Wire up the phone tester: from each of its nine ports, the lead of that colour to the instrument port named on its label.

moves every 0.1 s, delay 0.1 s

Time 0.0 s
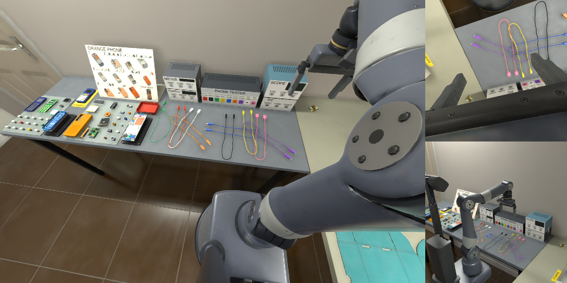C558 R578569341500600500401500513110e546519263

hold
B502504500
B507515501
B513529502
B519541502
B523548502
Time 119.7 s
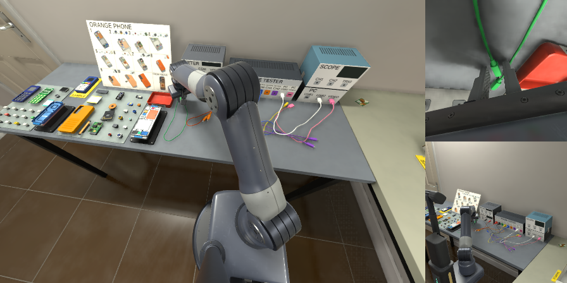C558 R461628404480591537412500452024e512545314

hold
R501499499500500500500
hold
hold
hold
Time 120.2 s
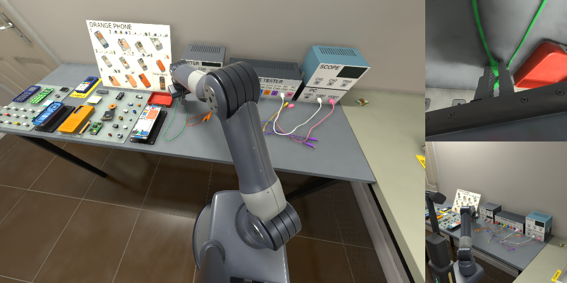C558 R461628404480591537412500452011e512545314

R504499494
R507497488
R510490482
R511482479
R510471484500502500500
R509465493500506500500
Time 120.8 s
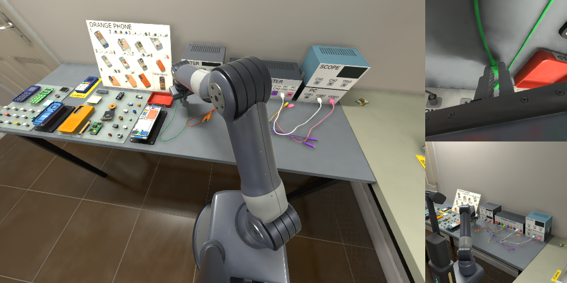C558 R464624397480591537412500452011e516539308

R508474502500511500500
R507488509500515500500
R507497513500517500500
R508498514500517500500
R508498514500518500500
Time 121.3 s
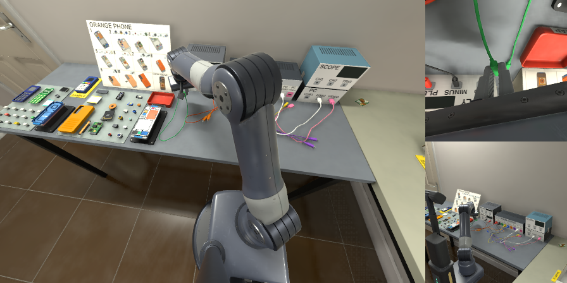C558 R468613399488591540404500472011e517537306

R507498513501518500500
R507499513501518500500
R507500513500517500500
R507508515500513500500
R506516516501509500500
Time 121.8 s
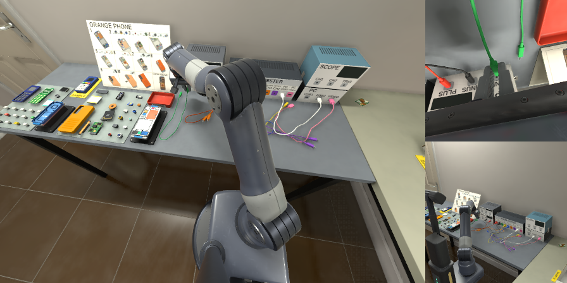C558 R472613406502591542400500505011e513542311

R504517513
R502512508500501500500
R502506504
R501502500
hold
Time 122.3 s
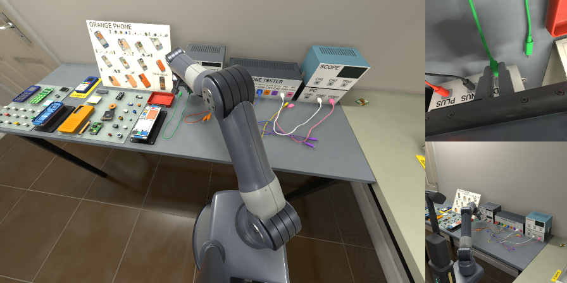C558 R474621413506591542401500514011e511548317

hold
hold
hold
R502499504501500500500
R503499508
R503499508
